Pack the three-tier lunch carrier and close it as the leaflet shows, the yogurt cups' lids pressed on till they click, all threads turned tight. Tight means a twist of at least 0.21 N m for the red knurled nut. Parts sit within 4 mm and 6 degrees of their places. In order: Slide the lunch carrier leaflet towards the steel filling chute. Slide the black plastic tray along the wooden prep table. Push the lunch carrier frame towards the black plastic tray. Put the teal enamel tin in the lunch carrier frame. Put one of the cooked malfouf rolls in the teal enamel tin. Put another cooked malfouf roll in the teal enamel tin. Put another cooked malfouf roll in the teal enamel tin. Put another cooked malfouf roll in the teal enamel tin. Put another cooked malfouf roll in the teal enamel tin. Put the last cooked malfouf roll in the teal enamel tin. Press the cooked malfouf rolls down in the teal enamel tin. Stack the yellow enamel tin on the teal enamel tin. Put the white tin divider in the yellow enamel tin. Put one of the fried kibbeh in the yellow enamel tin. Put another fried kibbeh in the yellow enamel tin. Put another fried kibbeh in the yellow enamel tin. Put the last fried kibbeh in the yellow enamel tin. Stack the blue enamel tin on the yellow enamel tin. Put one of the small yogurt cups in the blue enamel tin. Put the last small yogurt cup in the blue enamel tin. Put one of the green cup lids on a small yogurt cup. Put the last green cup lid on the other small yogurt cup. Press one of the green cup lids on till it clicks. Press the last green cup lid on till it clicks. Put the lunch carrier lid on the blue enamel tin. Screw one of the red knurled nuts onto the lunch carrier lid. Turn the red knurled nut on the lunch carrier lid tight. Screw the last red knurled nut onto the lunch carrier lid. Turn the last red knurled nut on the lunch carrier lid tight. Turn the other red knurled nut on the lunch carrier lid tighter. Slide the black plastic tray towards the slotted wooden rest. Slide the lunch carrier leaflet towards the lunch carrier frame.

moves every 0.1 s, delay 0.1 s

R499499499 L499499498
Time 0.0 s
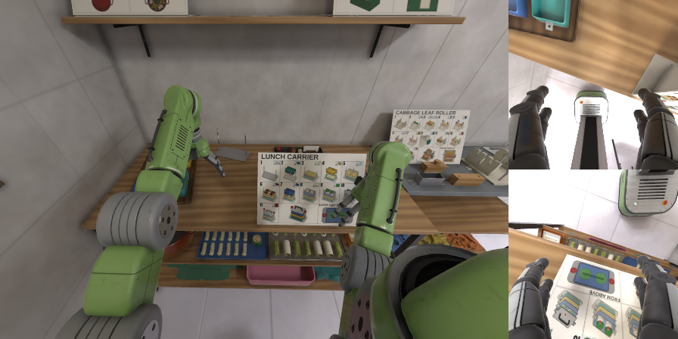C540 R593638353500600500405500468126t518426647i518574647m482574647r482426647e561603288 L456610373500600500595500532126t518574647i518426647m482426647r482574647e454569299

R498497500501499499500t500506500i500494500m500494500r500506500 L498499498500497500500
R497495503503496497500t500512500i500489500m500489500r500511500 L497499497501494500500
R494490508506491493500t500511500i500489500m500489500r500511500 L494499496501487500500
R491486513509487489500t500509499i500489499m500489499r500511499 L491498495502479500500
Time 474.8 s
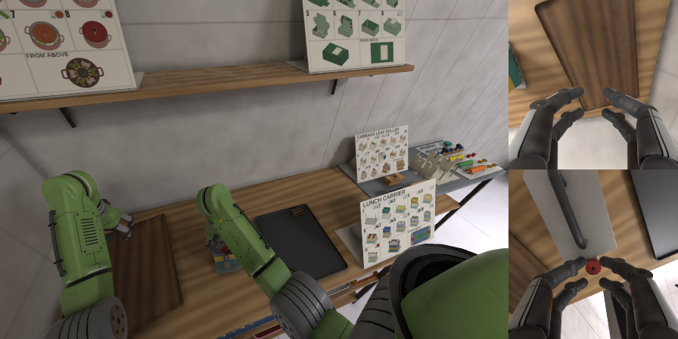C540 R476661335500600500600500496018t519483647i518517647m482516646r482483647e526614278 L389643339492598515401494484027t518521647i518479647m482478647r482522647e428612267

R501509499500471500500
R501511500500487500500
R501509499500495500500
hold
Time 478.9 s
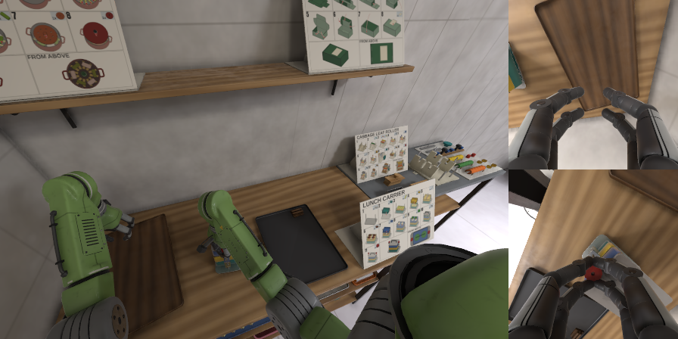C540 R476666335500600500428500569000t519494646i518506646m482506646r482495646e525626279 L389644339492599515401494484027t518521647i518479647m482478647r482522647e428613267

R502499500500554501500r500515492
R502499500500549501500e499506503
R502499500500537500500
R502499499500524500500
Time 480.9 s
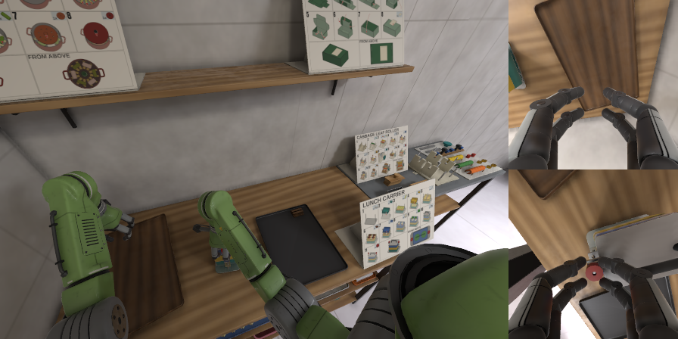C540 R476665335500600500509500600017t519483647i518516646m482517647r482482647e524629280 L389644339492598515401494484027t518521647i518479647m482478647r482522647e428613268

R502488500500487500500r500501500
R501490499500471500500
R501494499500458500500i500499500
R501495499500451500500i500497499
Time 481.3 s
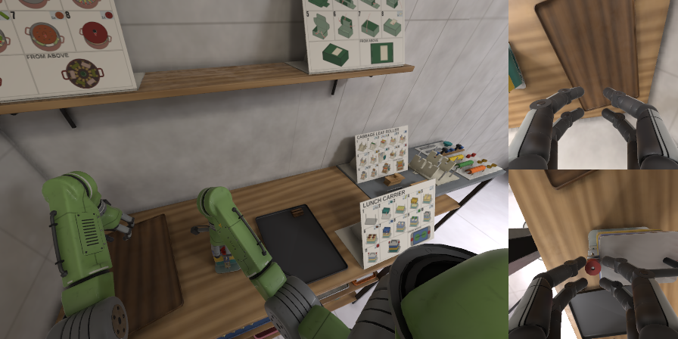C540 R476662335500600500479500598022t519483647i518521647m482517647r482483647e524626280 L389644339492599515401494484027t518521647i518479647m482478647r482522647e428613267

R501496499500447500500i500496499
R501498499500446500500
R501499499500446500500i500498500
R501500499500446500500
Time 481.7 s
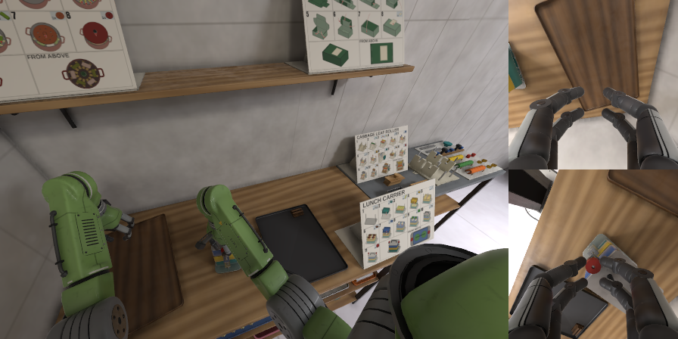C540 R476661335500600500411500545018t519483647i518517646m482517647r482483647e525621279 L389644339492599515401494484027t518521647i518479647m482478647r482522647e428613267

R501499499500446500500
R501499499500446500500
R501499499500446500500
R501500499500446500500
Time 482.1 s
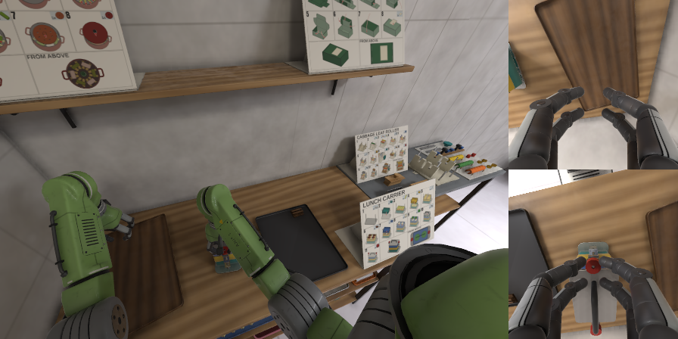C540 R476661335500600500403500475017t519483647i518516647m482517647r482483647e525618278 L389644339492599515401494484027t518521647i518479647m482478647r482522647e428613267

R501500499500446500500
R501499499500446500500e500496500
R501499499501446500500
R501499499501446500500e500498501
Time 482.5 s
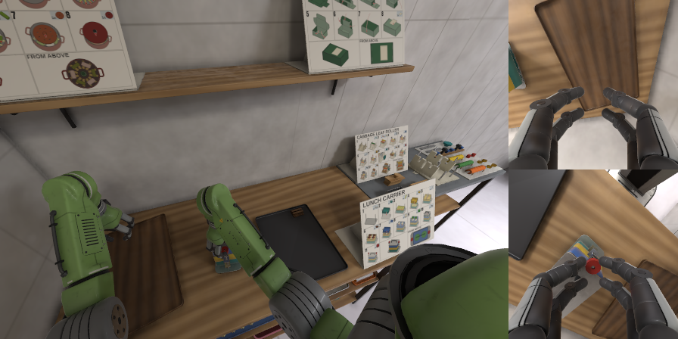C540 R476661335500600500461500408017t519483647i518516647m482517647r482483647e526614278 L389643339492599515401494484027t518521647i518479647m482478647r482522647e428613267

R501499499500446500500e499501502
R501500499500446500500
R501500499500446500500
R501499499500446500500
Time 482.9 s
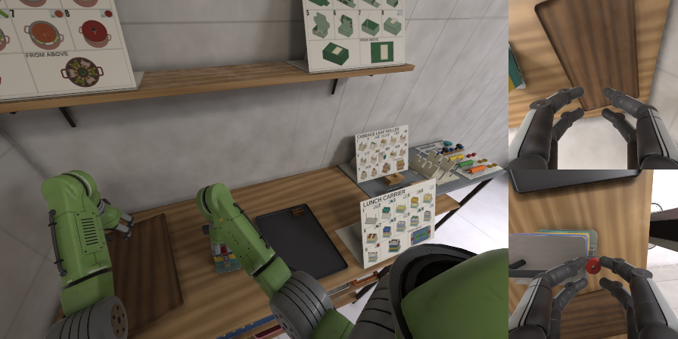C540 R476660335500600500531500405017t519483647i518516647m482517647r482483647e526613278 L389643339492598515401494484027t518521647i518479647m482478647r482522647e428613267

R501499499500446500500
R501499499500446500500
R501500499500446501500
R501501499500446501500
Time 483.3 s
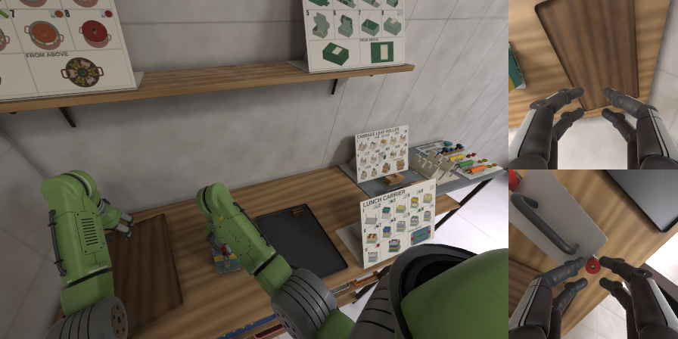C540 R476660335500600500590500457017t519483647i518516647m482517647r482483647e526609277 L389643339492598515401494484027t518521647i518479647m482478647r482522647e428613267

R501503499500448500500
R501504500501452500500
R501506500501463500500
R502511499500479500500
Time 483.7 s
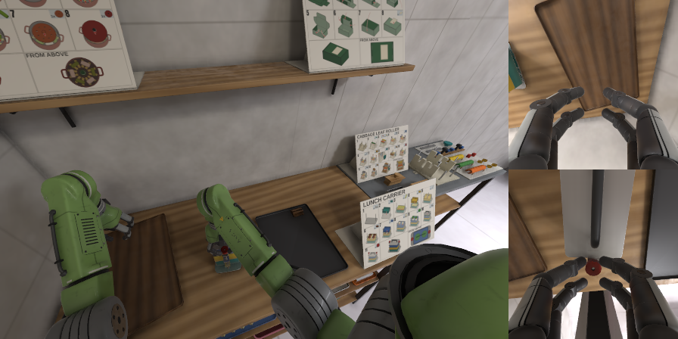C540 R476662335500600500596500529017t519483647i518516647m482517647r482483647e527608277 L389643339492599515401494484027t518521647i518479647m482478647r482522647e428613267

R501511498500492501500
R501506499500498501500
hold
hold
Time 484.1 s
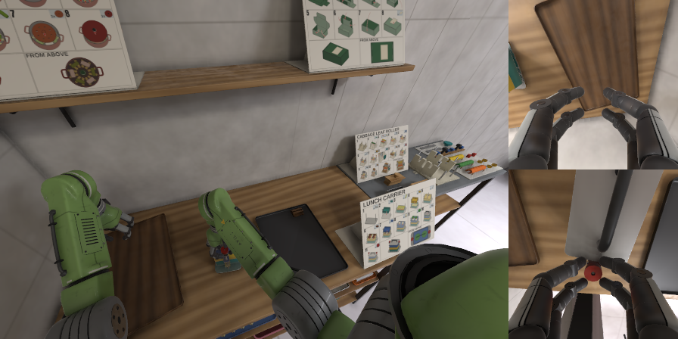C540 R476665335499600500591500541017t519483647i518516647m482517647r482483647e527609277 L389643339492598515401494484027t518521647i518479647m482478647r482522647e428613267

Rt500502500i500498500m500498500r500502500
Rt500505500i500495500m500495500r500505500
R501499499t500505500
Rt500505500i500495500m500495500r500505500
Rt500505500i500495500m500495500r500505500
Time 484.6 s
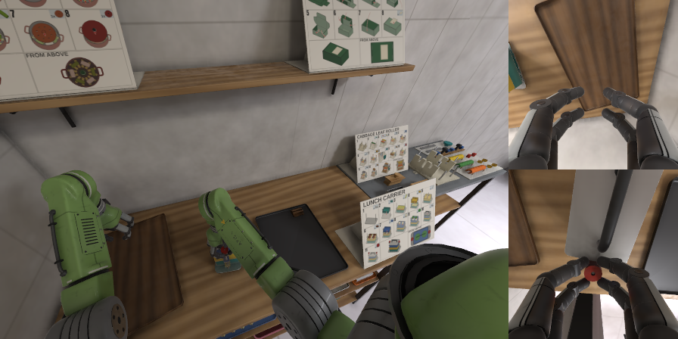C540 R476665335499600500591501541009t519488647i518512647m482513647r482487647e527609277 L389643339492599515401494484027t518521647i518479647m482478647r482522647e428613267

Rt500505500i500495500m500495500r500505500
Rt500505500i500495500m500495500r500505500
Rt500502499i500497499m500498499r500502499
Rt500505497i500492496m500492496r500508496
Rt500509495i500486493m500486493r500514493
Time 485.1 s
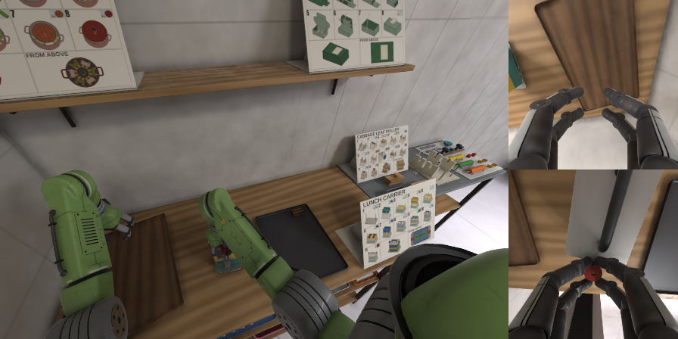C540 R476665335499600500591501541001t519492647i518509647m482509647r482491647e527609277 L389643339492599515401494484027t518521647i518479647m482478647r482522647e428613267

R501499499500501500500t500508496i500488494m500489494r500512494
R501499499500510500500t499507497m500490495r500511495e498506502 Le500499501
R501499499500521500500
R501498499500535500500i500489495m500491496r500511495
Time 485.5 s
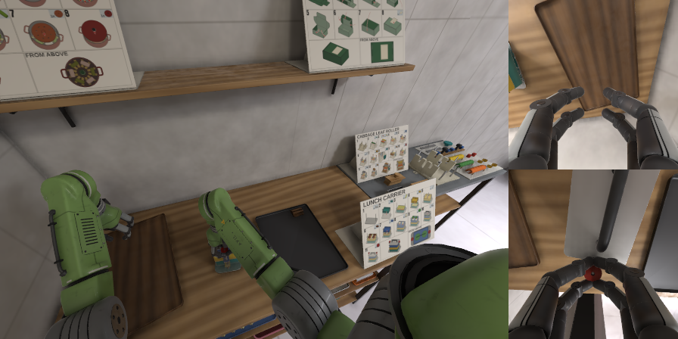C540 R476665335500600500594500535000t519494645i518507646m482505645r482493645e527610277 L389642339492598515401494484027t518521647i518479647m482478647r482522647e428612267

R501498499500547500500i500490496m500492497r500510496
R501498499500553500500i500490495m500491496
R501499499500554500500t500508496i500488494m500489495r500512494
R501499499500553500500t500509496i500486493m500487494r500513493
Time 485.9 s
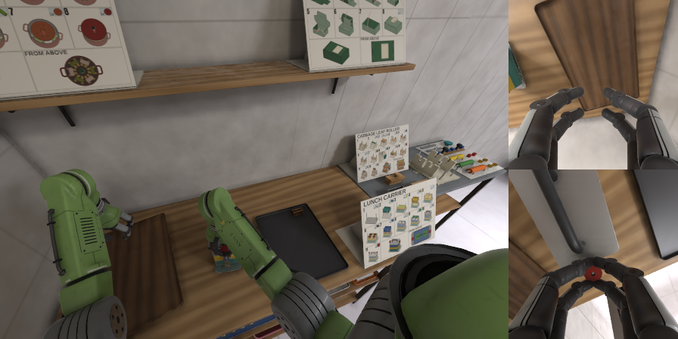C540 R476665335499600500593500462000t519494646i518506646m482506645r482494646e527615277 L389642339492599515401494484027t518521647i518479647m482478647r482522647e428612267

R501498499500553500500m500486494r500514493
R501498499500554500500i500486493
R501499500500554500500
R501499500500553500500t499510495m500486493
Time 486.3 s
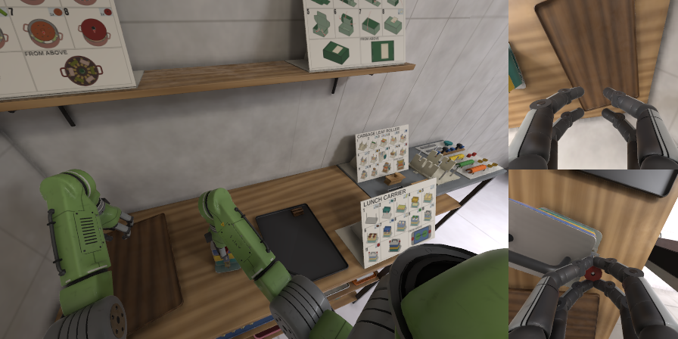C540 R476665335499600500537500407000t519494646i518506646m482506645r482494645e526619278 L389642339492599515401494484027t518521647i518479647m482478647r482522647e428612267

R501498499500553500500
R501499499500554500500i500485493
R501499499499554500500
R501498500499553500500t500508496
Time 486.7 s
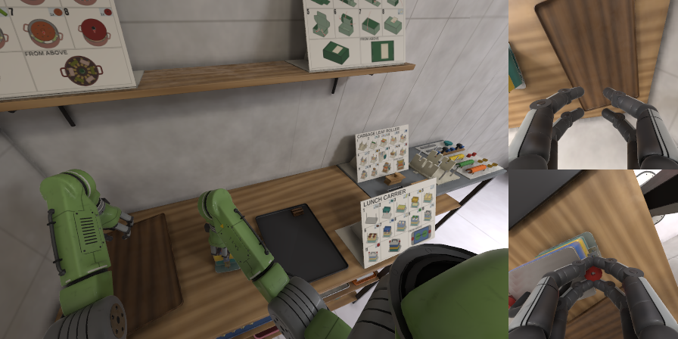C540 R476665335499600501468500405000t519496645i518504645m482506645r482495645e525623278 L389642339492599515401494484027t518521647i518479647m482478647r482522647e428612267

R501498500500553500500r500514493e497502503
R502498500500554500500
R501498499500554500500e499500503
R501498499500553500500e499498502
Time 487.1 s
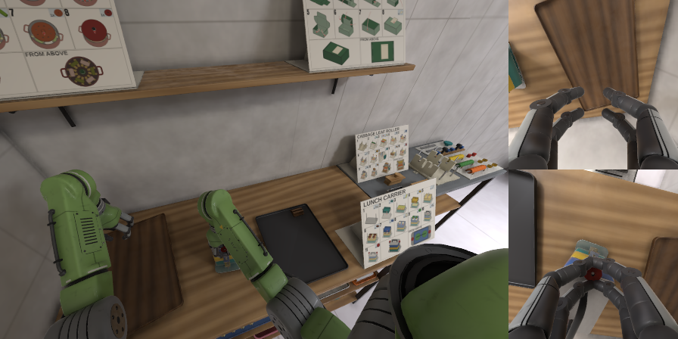C540 R476665335500600500409500458000t519497645i518503645m482504645r482497645e525626279 L389642339492599515401494484027t518521647i518479647m482478647r482522647e428612267

R502498499500553500500e500498502
R502498499500554500500t499508496e500499502
R501498499500554500500e500499502
R501498499500554501500e500499502
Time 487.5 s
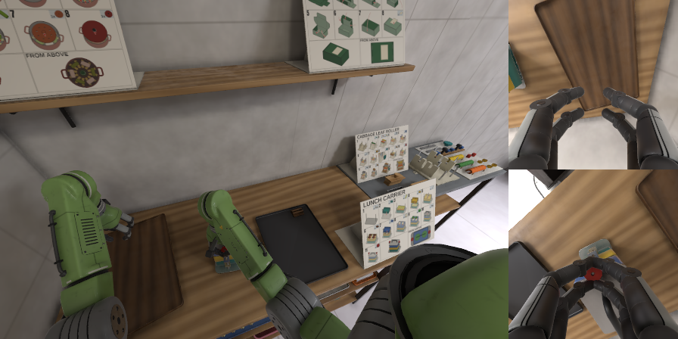C540 R476666335500600500411500545000t519497645i518502645m482503644r482497645e525626279 L389643339492599515401494484027t518521647i518479647m482478647r482522647e428613267

R501498499500554501500e500500502
R501498499500554500500
R501498499500552500500t499507497i500489494m500490495r500510494
R501498499500543500500i500488494m500488494r500512494
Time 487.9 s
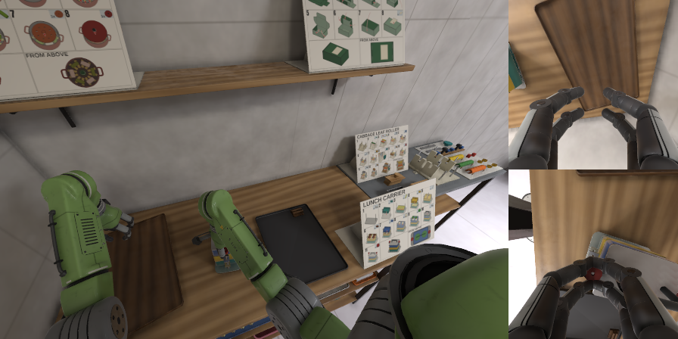C540 R476666335500600500462500592000t519497645i518503645m482503644r482497645e525627279 L389643339492599515401494484027t518521647i518479647m482478647r482522647e428613267

R501498499500532500500t499508496
R501498499500518500500t499507497i500490495m500490495r500510495
Rt499505498i500493497m500492497r500508497
Rr500508496
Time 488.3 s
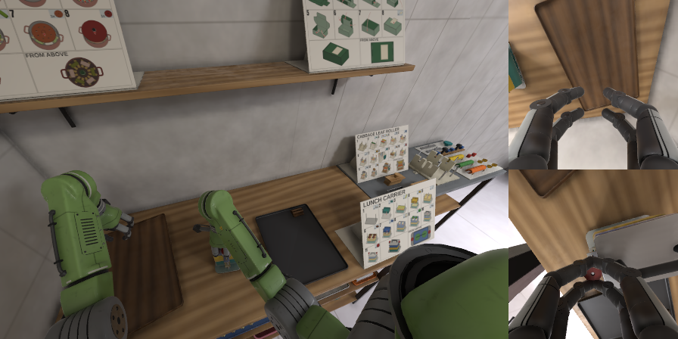C540 R476666335500600500510500599000t519497645i518502645m482503645r482497645e524629280 L389643339492598515401494484027t518521647i518479647m482478647r482522647e428613267

Ri500492496
Rt499506498r500509496
hold
Rt499506497i500491495m500490495r500510495
hold
Rt499506497i500491496m500491496
Rr500509496
Rt499502498i500496497m500495497r500505497
Rt499494500i500505500m500505500r500495500
Rt499488501i500513501m500512501r500488501
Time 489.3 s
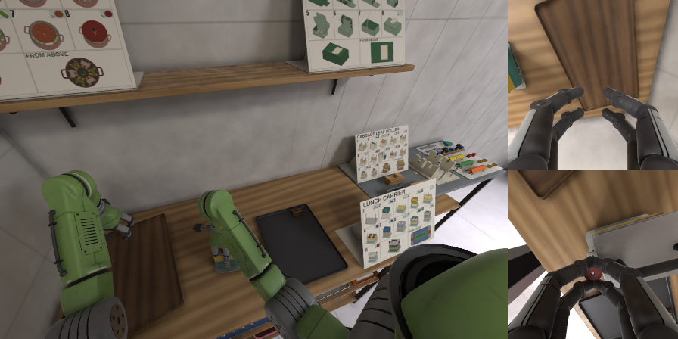C540 R476666335500600500510500600000t519497645i518503645m482504645r482496646e524629280 L389643339492599515401494484027t518521647i518479647m482478647r482522647e428613267

Rt499487502i500514502m500513502r500487502
Rt499489502i500513502m500513502r500487502
Rt500496501m500505501r500494501
Rt500499500i500508501r500499500
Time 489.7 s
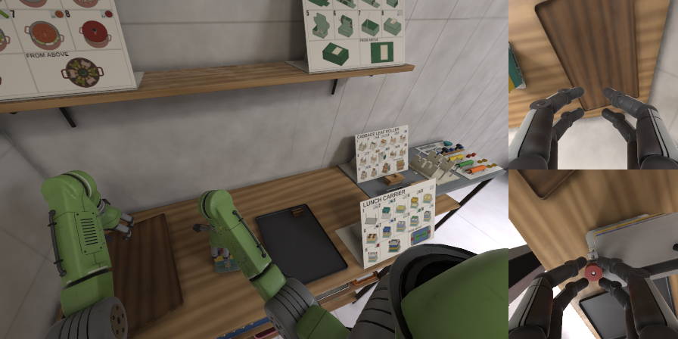C540 R476665335500600500510500600016t518482647i518514646m482518647r482482647e524629280 L389643339492598515401494484027t518521647i518479647m482478647r482522647e428613267

Rm500499500
R502494501500498500500t500501500i500506501
R502489501500494500500t500501500i500506501
R502489500500480500500
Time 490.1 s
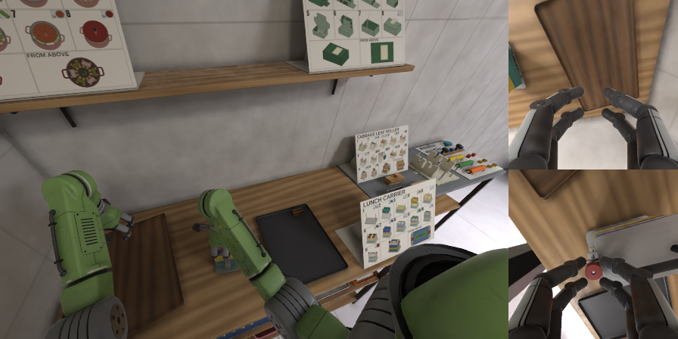C540 R476664335500600500507500600019t518483647i518518647m482517647r482483647e524628280 L389643339492599515401494484027t518521647i518479647m482478647r482522647e428613267

R502492499500464500500
R501495498500453500500i500497500
R501496499500448500500i500496500
R501497499500446500500
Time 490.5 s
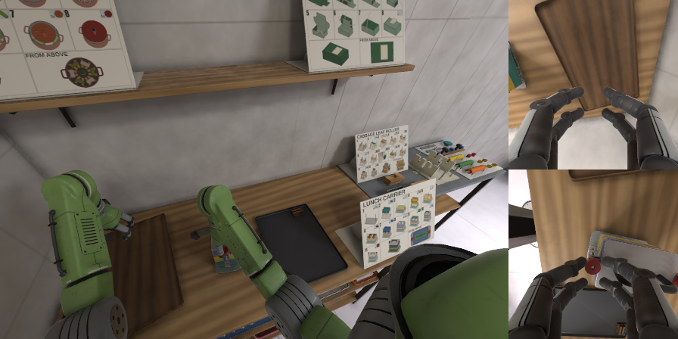C540 R476661335500600500452500588020t518484647i518520647m482517647r482483647e524624280 L389643339492598515401494484027t518521647i518479647m482478647r482522647e428613267

R501498499500446500500
R501500499500446500500
R501500499500446500500
R501499499500446500500
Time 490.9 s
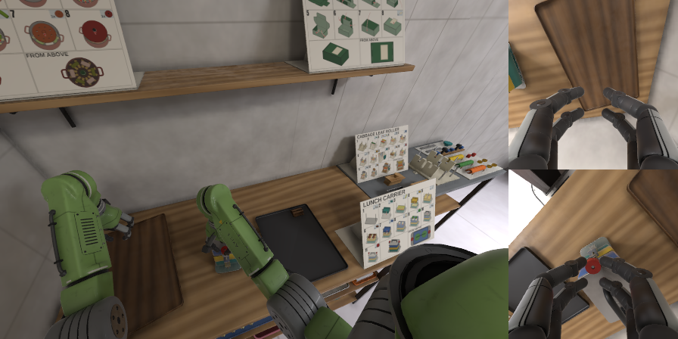C540 R476661335500600500401500516017t518484647i518517647m482517647r482483647e525619279 L389643339492599515401494484027t518521647i518479647m482478647r482522647e428613267

R501499499500446500500
R501499499500446500500
R501499499500446500500
R501499499500446500500
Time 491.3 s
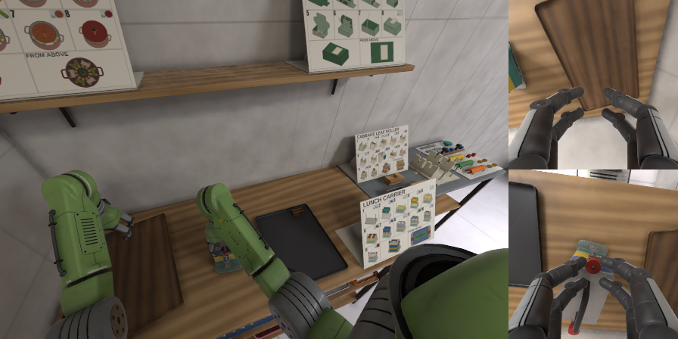C540 R476660335500600500415500447017t518484647i518517647m482517647r482483647e525616278 L389643339492599515401494484027t518521647i518479647m482478647r482522647e428613267

R501499499500446501500e500498500
R501500499501446501500
R501500499501446500500e499502501 Le499499501
R501499499500446500500e498503502 Le500497501
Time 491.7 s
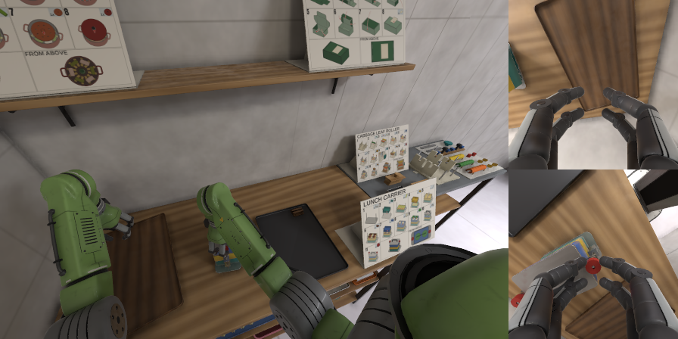C540 R476660335499600500480500402017t518484647i518517647m482517647r482483647e526613278 L389642339492599515401494484027t518521647i518479647m482478647r482522647e428612267

R501499499500446500500
R501500500500446500500
R501500499500446500500
R501499499501446500500
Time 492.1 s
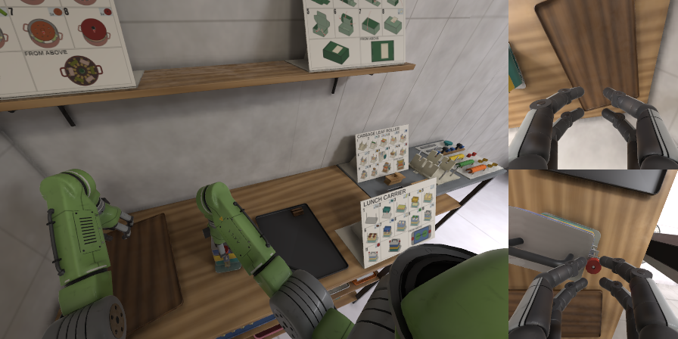C540 R476660335500600500558500418017t518484647i518517647m482517647r482483647e526612278 L389642339492598515401494484027t518521647i518479647m482478647r482522647e428611267

R501499499501446500500
R501500499500446500500
R501502499500446500500
R501504499500450501500
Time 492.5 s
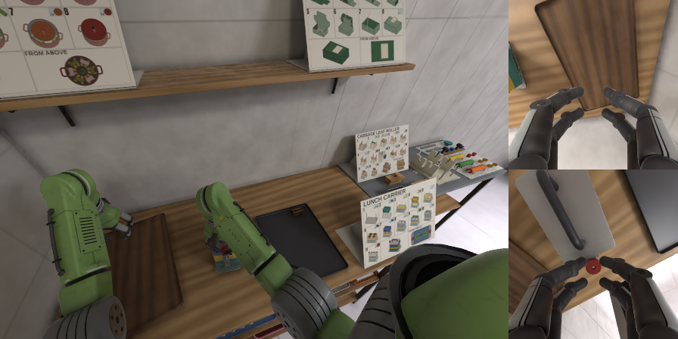C540 R476660335500600500599500486017t518484647i518517647m482517647r482483647e526608277 L389642339492598515401494484027t518521647i518479647m482478647r482522647e428611267

R501505499500456500500
R502508499500471500500
R501512499500487500500
R501509499500496501500
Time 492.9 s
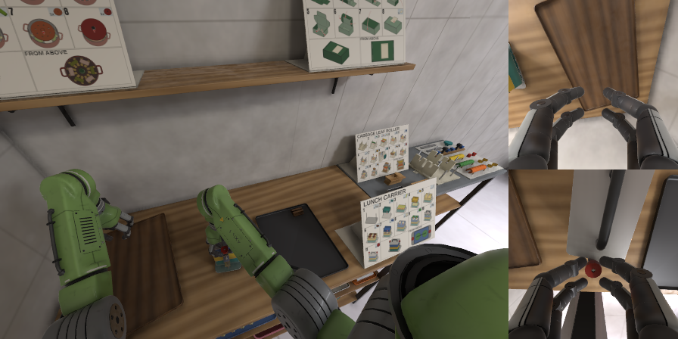C540 R476663335500600500592500539017t518484647i518517647m482517647r482483647e527608277 L389642339492599515401494484027t518521647i518479647m482478647r482522647e428611267

hold
R502500500501500500500
hold
R501499499500500500500t500503500i500497500m500497500r500503500
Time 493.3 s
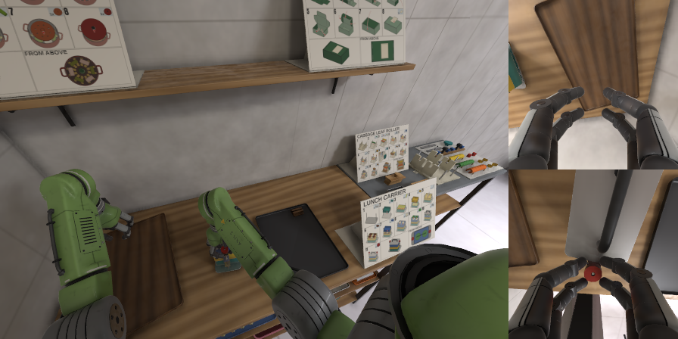C540 R476665335500600500591500541017t518484647i518517647m482517647r482483647e527609277 L389642339492598515401494484027t518521647i518479647m482478647r482522647e428611267

Rt500506500i500494500m500494500r500506500
hold
Rt500506500i500494500m500494500r500506500
Rt500506500i500494500m500494500r500506500
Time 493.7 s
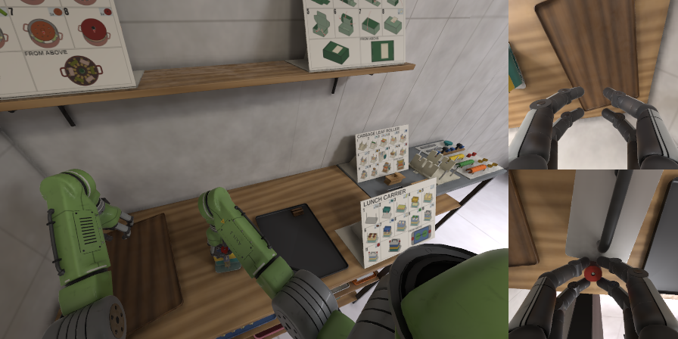C540 R476665335500600500591500541007t518489647i518512647m482512647r482488647e527609277 L389642339492599515401494484027t518521647i518479647m482478647r482522647e428611267

Rt500506500i500494500m500494500r500502500
Rt500502499i500498499m500498499r500503499
Rt500505497i500493496m500492496r500509496
Rt500509495i500488494m500486493r500516493
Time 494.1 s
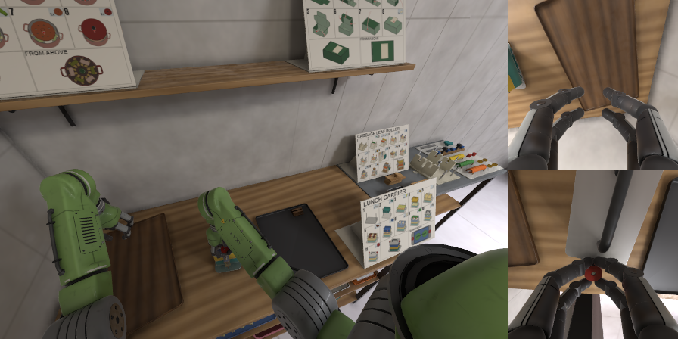C540 R476664335500600500591500541000t518492647i518508647m482509647r482490648e527609277 L389642339492598515401494484027t518521647i518479647m482478647r482522647e428611267

Rt500508496i500489495m500488494r500514494
R501499499500501500500t500508497i500490496m500489495
R501499499500510500500m500489495r500509496e498506502 Le500499501
R501499499500521500500m500488495
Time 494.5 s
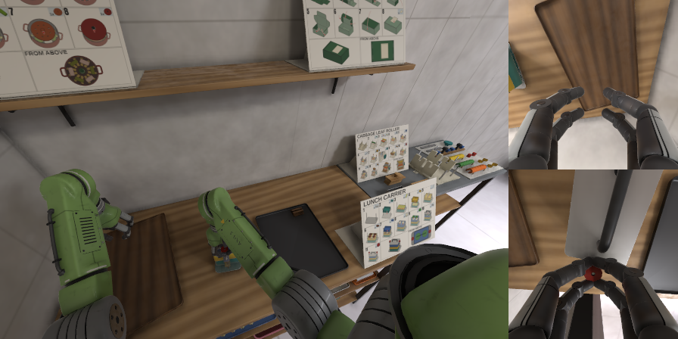C540 R476665335500600500592500539000t519494646i518506646m482507646r482494646e527609277 L389642339492598515401494484027t518521647i518479647m482478647r482522647e428611267

R501499499500535500500t500508496i500489495r500511495
R501499500500547500500t500509496
R501499500500553500500i500487494m500486494r500513494
R501499499500554500500t499511495i500485493m500485493r500515493
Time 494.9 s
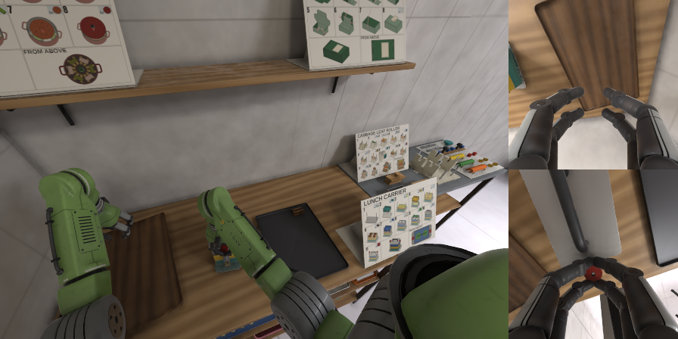C540 R476664335500600500596500472000t519494646i518506646m482506646r482494646e526614277 L389641339492598515401494484027t518521647i518479647m482478647r482522647e428610267

R501499499500554500500m500484492
R501499500500553500500
R501499500500554500500i500485492r500515492
R501499499500554500500t500511494
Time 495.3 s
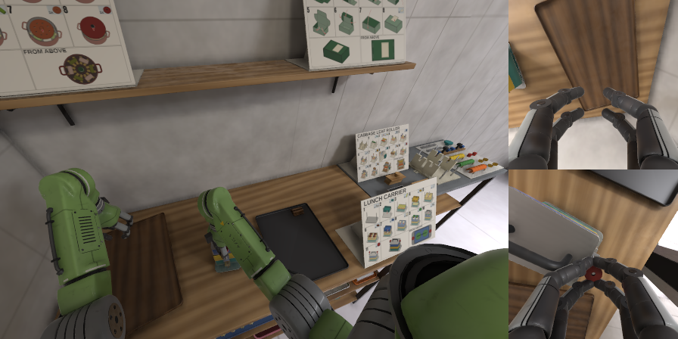C540 R476664335500600500555500417000t519494646i518506646m482506646r482495646e526617278 L389641339492598515401494484027t518521647i518479647m482478647r482522647e428610267

R501499499500554500500
R501499499500553500500
R501499500500553500500
R501499500500554500500
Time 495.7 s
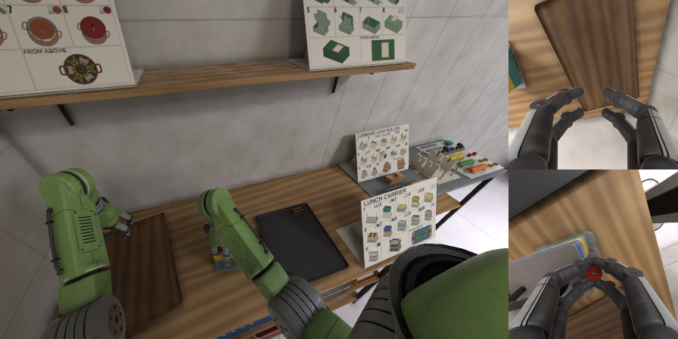C540 R476664335500600500478500402000t519494646i518505646m482506646r482495646e525622278 L389641339492599515401494484027t518521647i518479647m482478647r482522647e428610267

R501499500500554500500r500514493e498504502
R501499500500553500500e499498501
R501499499500553500500
R501499499500554500500e499502503
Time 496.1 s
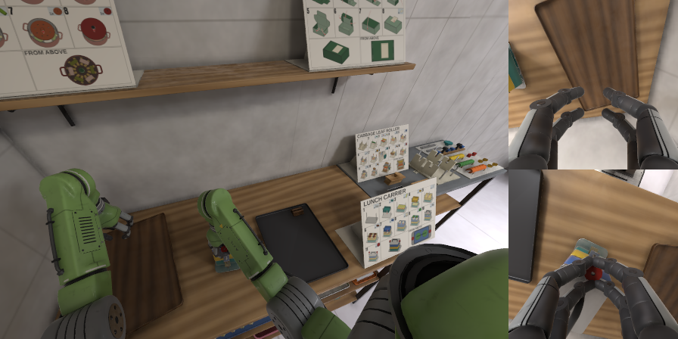C540 R476665335500600500414500448000t519494646i518505646m482505646r482498644e525624279 L389642339492598515401494484027t518521647i518479647m482478647r482522647e428611267

R501499499500554501500e500499502
R501498499500553501500e500498502
R501498499500553500500e499499503
R501499499500554500500e499500503
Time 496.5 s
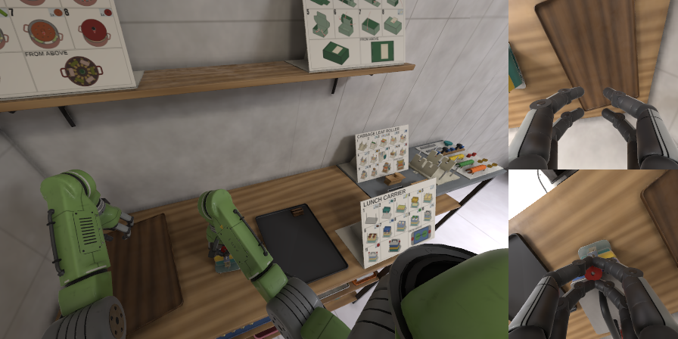C540 R476665335500600500403500526000t519494646i518505646m482505646r482498644e525625279 L389642339492599515401494484027t518521647i518479647m482478647r482522647e428611267

R501499499500554501500e500500502
R501498499500554501500i500485493e500499502
R501499500500554500500
R501499500499553500500
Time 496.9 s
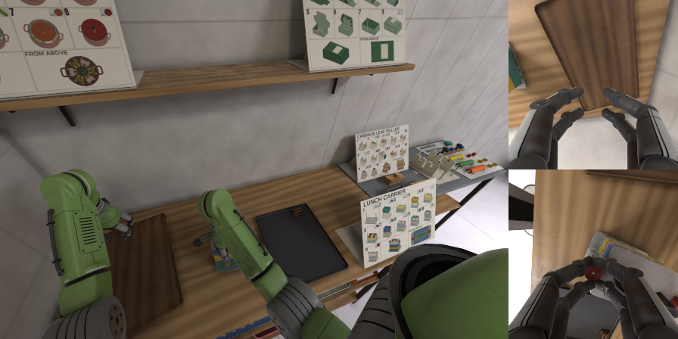C540 R476665335500600501452499588000t519494646i518505646m482505646r482498645e525625279 L389642339492598515401494484027t518521647i518479647m482478647r482522647e428611267

R501499499500543500500e498504503
R501499499500532500500
R501498499500517500500
R501499499500506500500
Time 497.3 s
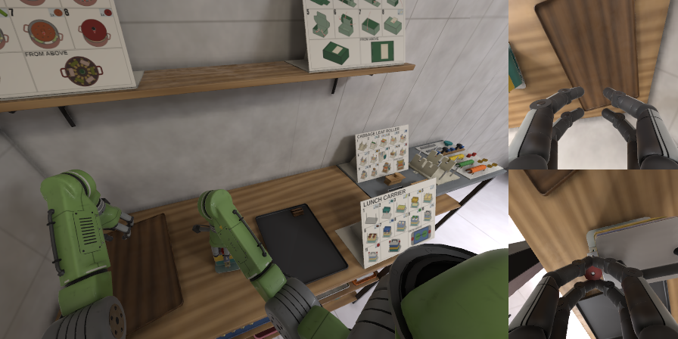C540 R476665335500600500509500600000t519494646i518505646m482505646r482498645e524628280 L389642339492599515401494484027t518521647i518479647m482478647r482522647e428611267

Rt499510496i500488494m500487494r500509495
Rt499511495i500486493m500486493r500511494
Ri500485492m500485492
Rt499512494
Rt500508496i500490495m500490495r500506497
Rt500503499i500497499m500497499r500501500
Rt500498500i500503500m500503500r500495501
Rt499495500i500506501m500506501r500492502
Rt499493500i500508501m500508501r500490502
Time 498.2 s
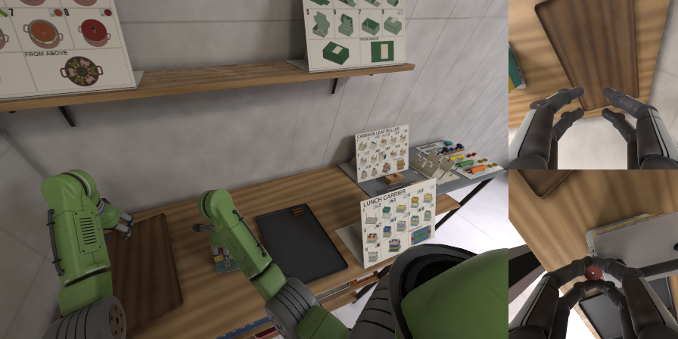C540 R476665335500600500510500600000t519492647i518506646m482506646r482497645e524628280 L389642339492598515401494484027t518521647i518479647m482478647r482522647e428611267

Rt499488500i500515501m500514501r500483502
Rt500486500i500521500m500516500r500477500
Ri500521500m500512500r500482500
Ri500521500m500506500r500493500
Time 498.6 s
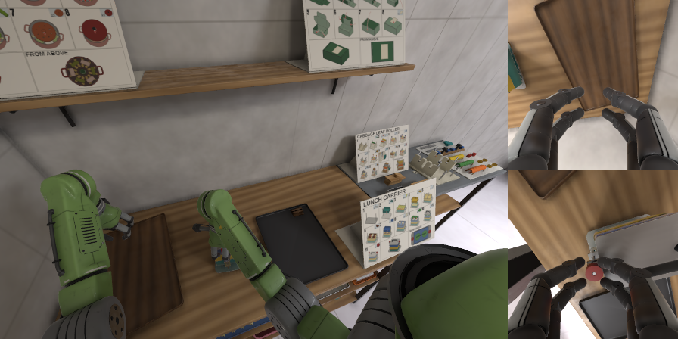C540 R476665335500600500510500600022t518478647i518516645m482521647r482478646e524628280 L389642339492598515401494484027t518521647i518479647m482478647r482522647e429611267

Ri500518500r500501500
R503499502i500513500
R503494501
R503487500i500505501
